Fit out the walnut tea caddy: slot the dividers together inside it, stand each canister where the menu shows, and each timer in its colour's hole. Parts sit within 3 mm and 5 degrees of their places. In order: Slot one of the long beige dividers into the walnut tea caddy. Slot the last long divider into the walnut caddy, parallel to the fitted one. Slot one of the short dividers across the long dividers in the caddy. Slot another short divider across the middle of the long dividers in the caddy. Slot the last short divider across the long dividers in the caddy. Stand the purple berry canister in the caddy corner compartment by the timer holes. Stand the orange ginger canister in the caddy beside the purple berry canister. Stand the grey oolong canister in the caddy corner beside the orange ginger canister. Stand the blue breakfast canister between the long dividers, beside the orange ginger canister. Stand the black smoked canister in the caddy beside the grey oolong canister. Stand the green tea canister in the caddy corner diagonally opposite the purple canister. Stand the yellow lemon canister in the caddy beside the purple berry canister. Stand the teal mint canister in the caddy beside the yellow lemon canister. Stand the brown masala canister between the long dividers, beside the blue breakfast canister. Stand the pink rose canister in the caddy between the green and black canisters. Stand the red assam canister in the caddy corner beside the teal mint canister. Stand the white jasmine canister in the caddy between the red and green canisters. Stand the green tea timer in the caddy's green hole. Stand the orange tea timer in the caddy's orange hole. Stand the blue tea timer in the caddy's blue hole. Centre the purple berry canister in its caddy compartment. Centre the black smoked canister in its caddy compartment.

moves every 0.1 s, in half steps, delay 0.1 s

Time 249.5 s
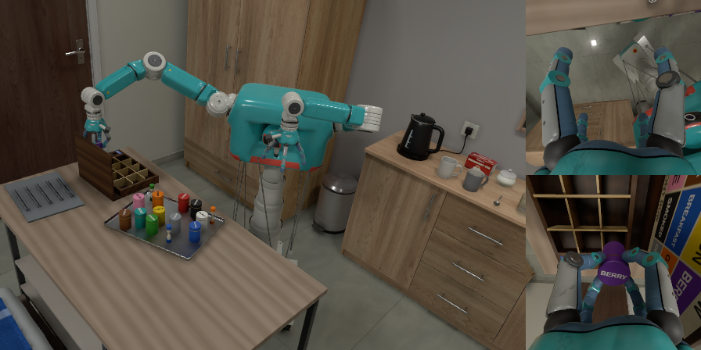C531 R351730665501600500400501491038t500476623i525500623m500527623r474500622e400653713 L539688602500600500401500510126t500573623i573500623m500427623r427500623e609645617

hold
hold
hold
hold
R500506500
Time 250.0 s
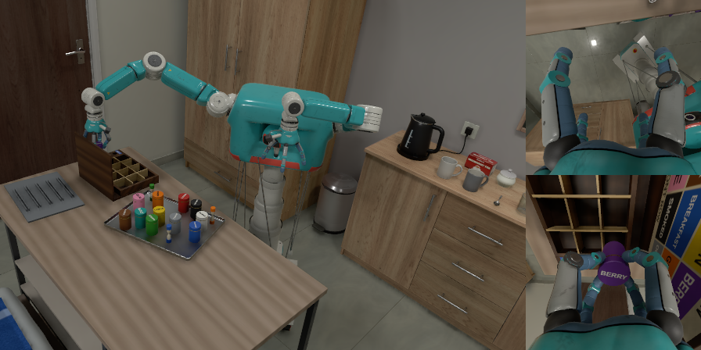C531 R351730665501600500400501491038t500476623i525500623m500527623r474500622e400653713 L539688602500600500401500510126t500573623i573500623m500427623r427500623e609645617

R500520500498500500500
R500540500498500498500
R500556500
R498560500
R498556502t500510496i485500495m501485494r514500495
